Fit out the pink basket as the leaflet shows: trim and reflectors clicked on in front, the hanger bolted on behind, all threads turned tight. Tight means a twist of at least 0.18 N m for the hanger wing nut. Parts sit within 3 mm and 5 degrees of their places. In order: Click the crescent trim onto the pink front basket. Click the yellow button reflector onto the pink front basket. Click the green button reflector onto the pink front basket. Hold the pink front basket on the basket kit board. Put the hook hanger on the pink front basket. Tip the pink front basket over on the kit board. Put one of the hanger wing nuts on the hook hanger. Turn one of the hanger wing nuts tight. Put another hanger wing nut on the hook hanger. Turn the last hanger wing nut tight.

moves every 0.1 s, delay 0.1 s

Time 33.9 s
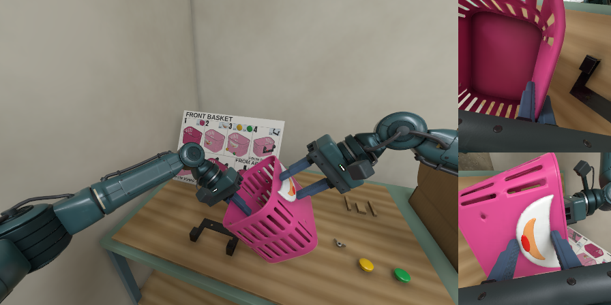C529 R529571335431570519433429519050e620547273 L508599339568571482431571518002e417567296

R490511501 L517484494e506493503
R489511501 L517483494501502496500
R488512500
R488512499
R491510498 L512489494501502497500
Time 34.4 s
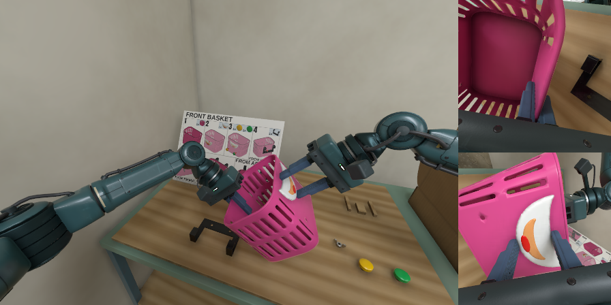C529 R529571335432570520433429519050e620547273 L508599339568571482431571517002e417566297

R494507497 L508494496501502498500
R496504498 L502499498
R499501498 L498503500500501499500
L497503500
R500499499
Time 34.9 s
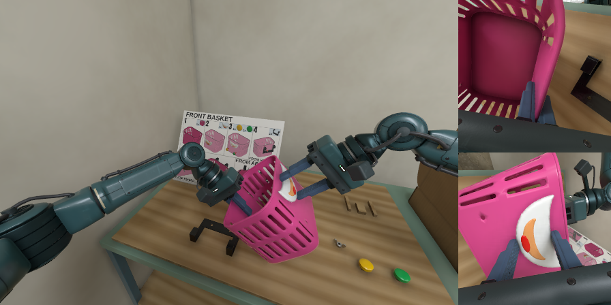C529 R529572335432570520433429520050e620547273 L508599339568570481432571518002e417566296

hold
hold
R501498500500499500512 L499500501
R500499500
L500499500
hold
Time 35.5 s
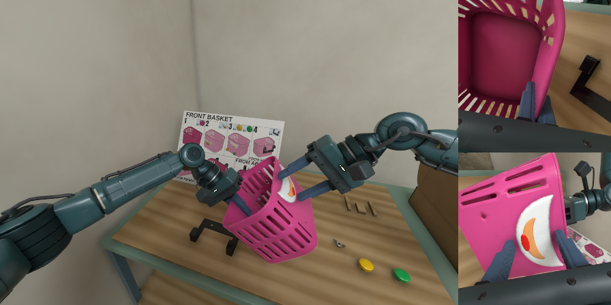C529 R529572335432570519432429519062e620547273 L508600339568571481432571518002e417567296

hold
L500499500
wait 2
B500500497
B500500490
B500500479
B500500467
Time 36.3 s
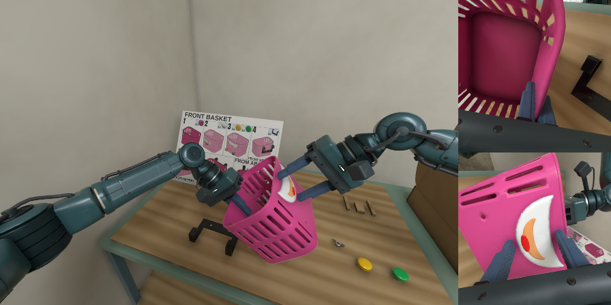C529 R529572335431570519432429519062e621547272 L508600339568571481432571518002e418567297

B500501456
B500501446
B500500437
B500500431
B500500426
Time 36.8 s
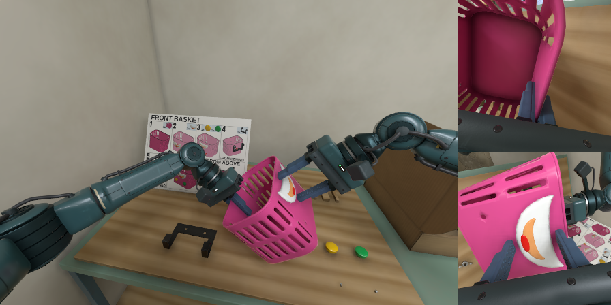C529 R529572335431570519432429519062e622547270 L508600339568571481432571518002e419567298

B501501422
B501501419
B500500419
B500500419
B500500421
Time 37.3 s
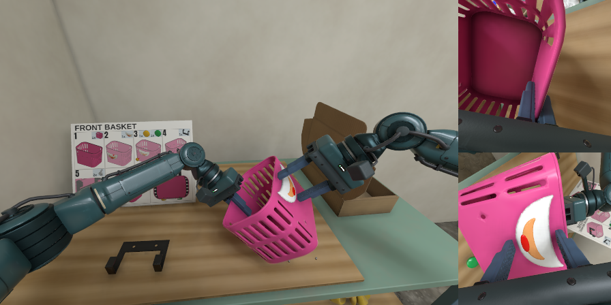C529 R529572335431570519432429519062e620547273 L508600339568571481432571518002e417566296

B500501425
B500500433
B501500440
B501500449
B500501458
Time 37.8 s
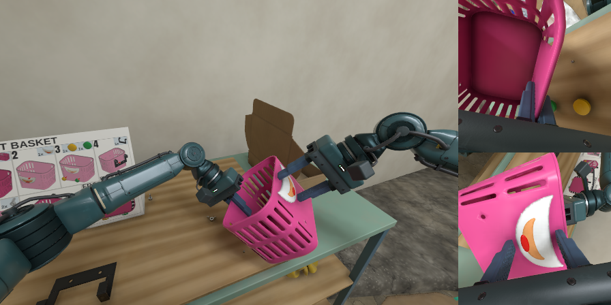C529 R529572335431570519432429519062e621547271 L508600339568571481432571518002e418566298

B500500469
B500500481
B500500492
hold
hold
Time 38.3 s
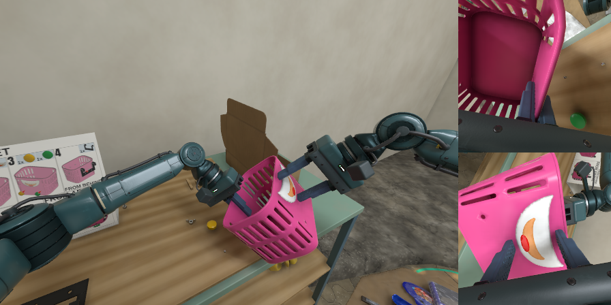C529 R529572335431570519432429519062e620547273 L508600339568571481432571518002e417566296

hold
hold
R509490497 L487500496500497500500
R516484495501499499482 L473500492500495500500
R506493498505493492500 L458499488500492500500
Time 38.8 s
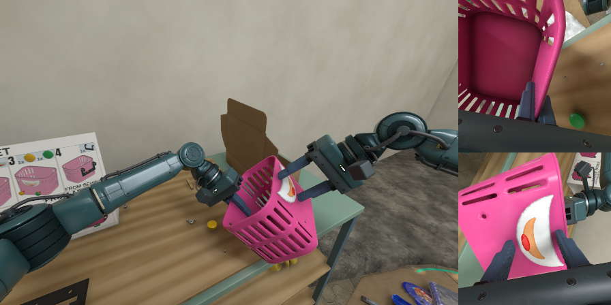C530 R531569334431570519432429519062e621546271 L505600338568571483431570517002e410567294

R487510504509485485500 L451499485500490500500e448500475
R469527509511480481500 L444500484500489500500e444496468
R460537511512478480500 L442500482499489500500e447498462
R456541512511476480500 L442499481499489500500e452498458
R456542512509475480500 L442500482500488500500e455496454
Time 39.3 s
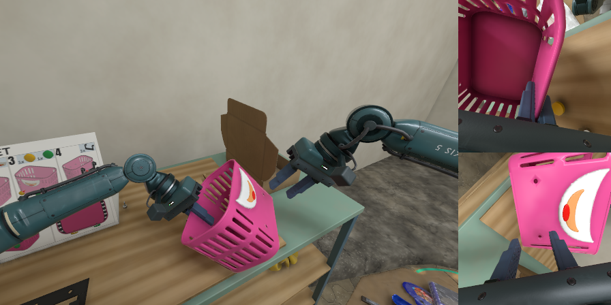C529 R517582338452587513413455480044e607546292 L474600329569572498428569502002e383567276

R456542512507474480500 L441500483500488499500e458492450
R456541512506474480500 L442500482499489499500e464493448
R456540513505473481500 L442498482500489499500e469490446
R456540513503473482500 L441499482500488499500e474487445
R459538512501474483500 L444499483500489498500e480485448
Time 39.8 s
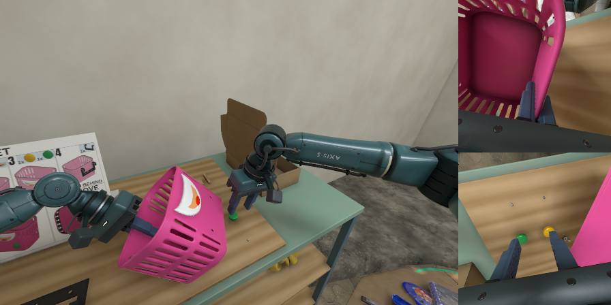C529 R496601344478597505421485440044e574548313 L447600320569571512430570488002e365561249

R461536511500475484500 L448500484500490498500
R468530510499479488500 L458499487500491499500
R477521507499485492500 L471499491500494499500
R488511504500492496500 L485499495
hold
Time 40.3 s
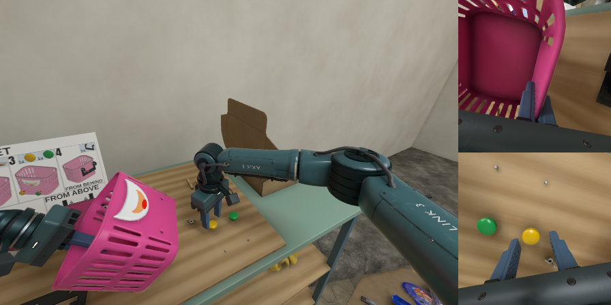C529 R479617348500600500447500415044e547552317 L425600314568570522434571478002e360555231

R500500501500500500500
hold
hold
R503501503
R507502506
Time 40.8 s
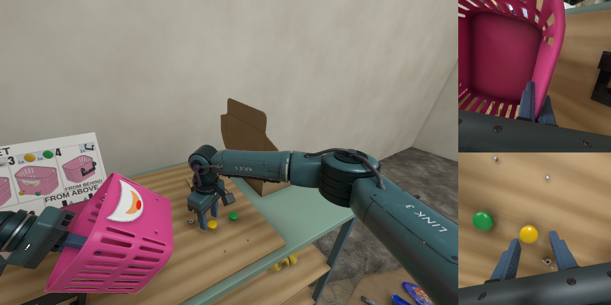C529 R479617349500600500448500415044e547552317 L424600313568570522433571478002e360555231

R506506506 L500499500501499500500
R502509502
R500511500
R500510500 L500500500500500499500
R500507500
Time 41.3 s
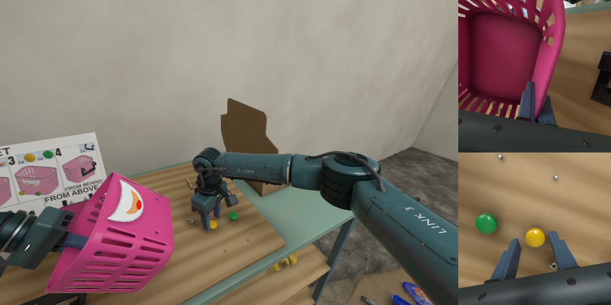C529 R481621350500600500448500415044e547555316 L424600313567570523433571478002e360555230

hold
L500499500
R500499500500501500460
R500500500500501500460
R500500500500500500460
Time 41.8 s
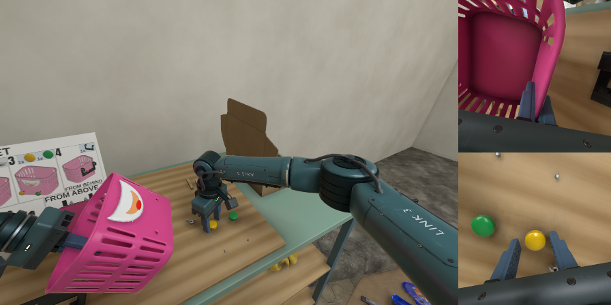C529 R481622350500600500447500415036e547555316 L424600313567570523434571477002e360555230

hold
hold
hold
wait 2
R500487500 L511499504
R502474499500498502500 L522499508
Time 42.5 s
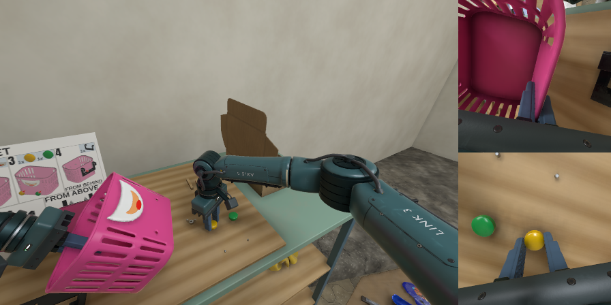C529 R481620350500600500447500415028e547554316 L426600314567570523434571477002e360556232

R509463495498493507500 L533499511
R517459488496486513500 L537500512
R524454484496480518500 L535500511
R528454481497476522500 L526499508e506504520
R527451478499474525500 L514499504
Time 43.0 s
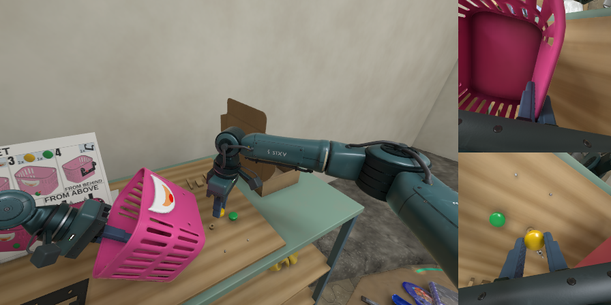C529 R490599344477597493474487404028e570549314 L442600319567570523434571477002e363561244

R521451474501474527500
R503454466504474528500
R485460459505475529500
R471472458506479526500
R466485464505484521500e500514499
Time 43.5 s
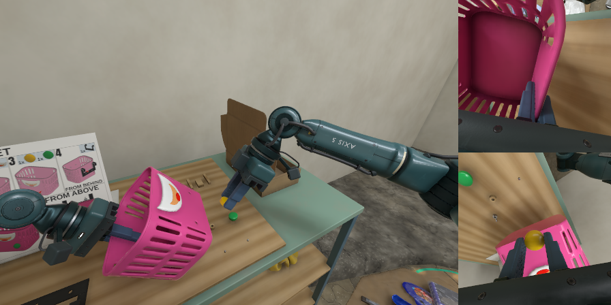C529 R487577325437575480526496403028e589554307 L443600320568570523434571477002e363561245

R470501475503491512500e492512503
R478511487e491509504
R488511495e493505503
Re498501501
hold
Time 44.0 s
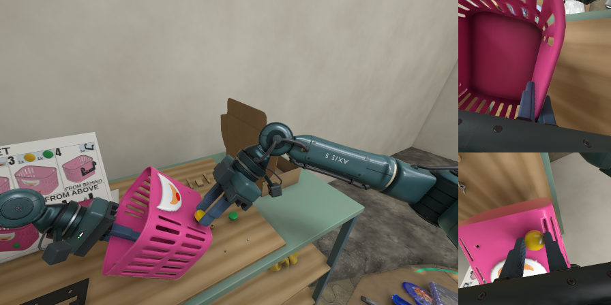C529 R479579320433571478531500405028e586557308 L443600320568570523434571477002e363561245

hold
R499502500500500501500
R498504500
R497504500499499501500
R496504499
R496504499
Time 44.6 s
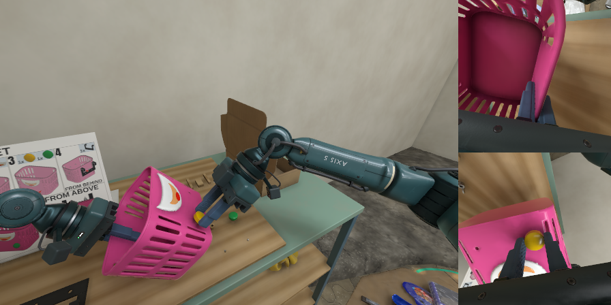C529 R478581320432570477532499405028e585558308 L443600320567570523434571477002e363561245

R496504498
hold
hold
hold
R498502499 L505495501500499496500
R496504499 L508491503500498493500
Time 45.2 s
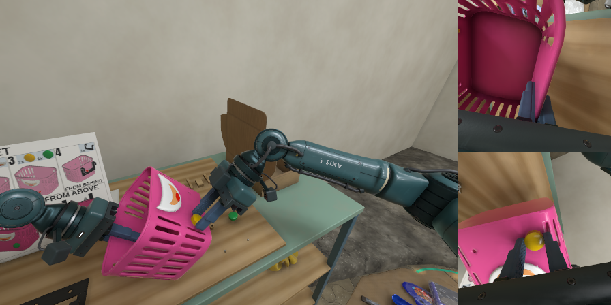C529 R477582319432570477532499405028e584559308 L443600320567570523433571477002e363561245

R494507498 L512487504500497491500
R492509496500500500500 L515484505500496489500
L515484504
L514486502
R493508496 L510492500501501493500
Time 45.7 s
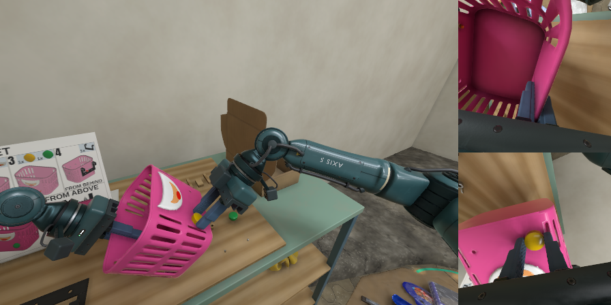C529 R478581320432570478531500405028e584558308 L443599321567570524435572474003e363561245

R496505497 L506496498502502496500
R498503498 L502500498502502498500
R500501499 L499503498501502500500
R500500500 L498503498500501500500
hold
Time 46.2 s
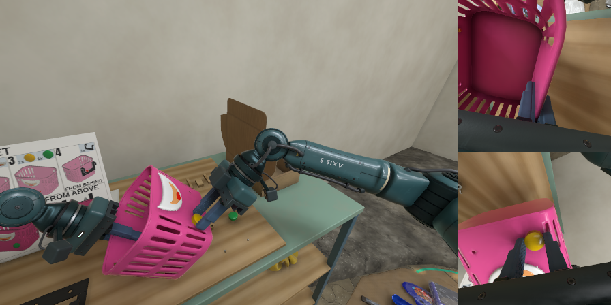C529 R477582319433570477532500405028e584559308 L443599320567570523433571478002e364561245

hold
hold
R501499501500500501516 L499500500
R500499501 L500499500500500499500
hold
R500500500
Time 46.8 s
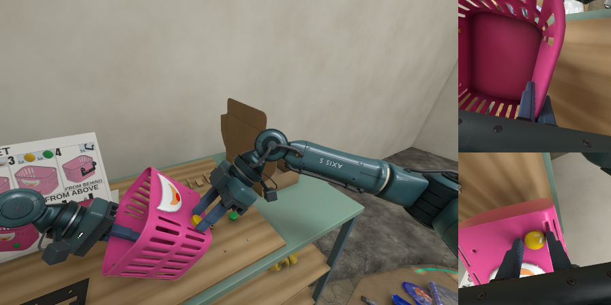C529 R477582320432570477532499405044e584559308 L443600320568570523434571477002e363561245

hold
hold
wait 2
R509490503
R518484508500501498500
R524492518498506491500
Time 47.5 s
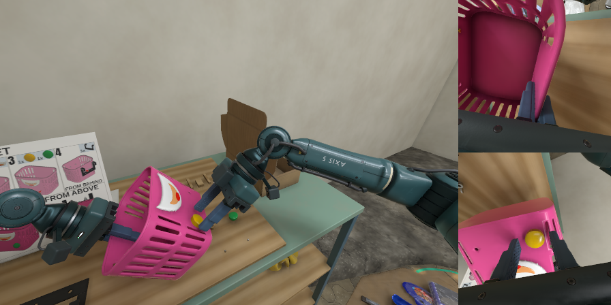C529 R481578321433570477531499405044e586557307 L443600320568570523434571477002e363561245

R524510528495512483500
R519531537493519476500
R513545540494523472500
R512552542496526469500
R512551541498527470500
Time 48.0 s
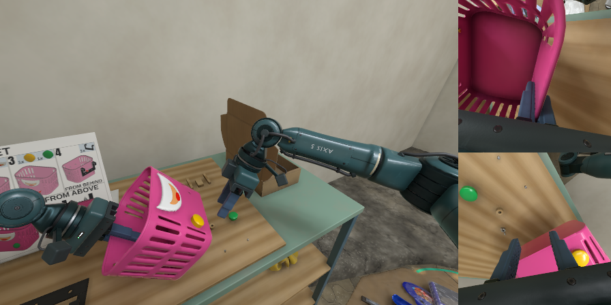C529 R491597341466593489488484402044e578551312 L443600320567570523434571477002e363561245

R512550540501528472500
R511547538503527475500
R508536531504521480500
R506525522504515486500
R503514512503508492500
